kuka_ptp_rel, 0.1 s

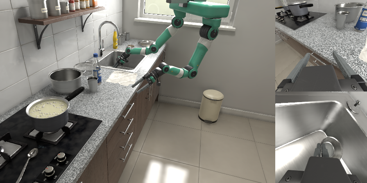R joints 32 30 56 19 -48 -58, 506 -450 813, 65 -12 -75, 18 -93 31, 4. L joints 0 13 100 0 -55 0, 536 200 933, 84 0 -54, 0 -100 0, 80. Torso joints 296. Base. Camera 1045 1350 1597, -36 -80 -48, -92 39 4

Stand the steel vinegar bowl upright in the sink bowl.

R: PTP_REL {A1 -0.72, A2 -0.77, A3 -0.68, A4 -0.98, A5 1.91, A6 1.65}
R: GRIP(0.2)
